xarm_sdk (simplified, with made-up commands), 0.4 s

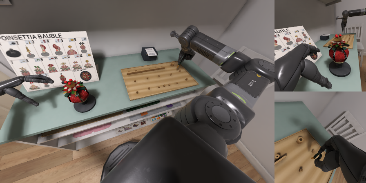R 291 -694 921, 0 0 -100, -8 -100 0, 9, tips 15 29 124, 16 62 125, 7 44 66, -10 41 60, -22 40 54. L 562 82 930, -39 -54 -74, -32 84 -44, 96, tips 15 12 123, 21 -106 124, 4 -106 125, -13 -107 122, -28 -104 102. Base. Head -43 49. Camera 101 -55 1304, 40 -44 -80, -67 -74 7
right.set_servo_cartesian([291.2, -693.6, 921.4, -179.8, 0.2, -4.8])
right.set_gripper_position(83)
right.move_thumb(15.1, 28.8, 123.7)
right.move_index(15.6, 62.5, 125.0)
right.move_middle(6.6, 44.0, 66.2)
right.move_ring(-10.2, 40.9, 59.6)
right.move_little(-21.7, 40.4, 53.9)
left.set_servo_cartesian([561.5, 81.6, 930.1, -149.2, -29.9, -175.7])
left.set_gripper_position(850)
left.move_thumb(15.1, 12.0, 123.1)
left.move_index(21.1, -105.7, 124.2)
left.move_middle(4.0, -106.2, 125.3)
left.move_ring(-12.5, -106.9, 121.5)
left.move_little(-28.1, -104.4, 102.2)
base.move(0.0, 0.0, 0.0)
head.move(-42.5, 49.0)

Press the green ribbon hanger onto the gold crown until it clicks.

right.set_servo_cartesian([309.5, -633.1, 941.1, -179.2, 0.3, 13.2])
right.set_gripper_position(0)
right.move_thumb(15.3, 33.7, 122.5)
right.move_index(16.2, 57.2, 123.6)
right.move_middle(6.5, 44.0, 66.1)
right.move_ring(-10.4, 41.2, 59.5)
right.move_little(-20.8, 40.0, 54.1)
left.set_servo_cartesian([561.6, 81.5, 930.3, -149.1, -29.9, -175.8])
base.move(0.0, 0.1, 0.0)
